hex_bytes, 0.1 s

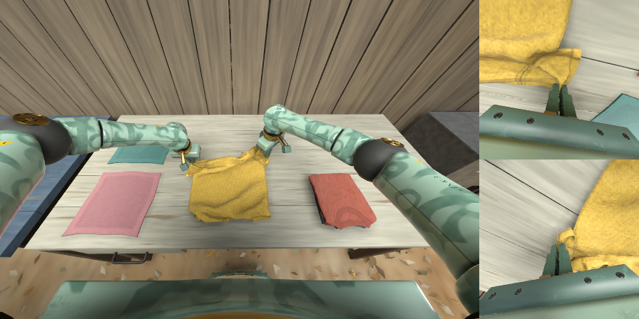R 119 535 446, 0 100 8, -74 5 -67, 3. L -215 570 440, -1 97 26, -100 -1 0, 4. Base. Head 0 52. Camera 1381, 0 79 61, 100 0 0

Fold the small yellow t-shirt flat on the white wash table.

8097F27FE8067F97FCFFF800800800800800800F29800800800800800
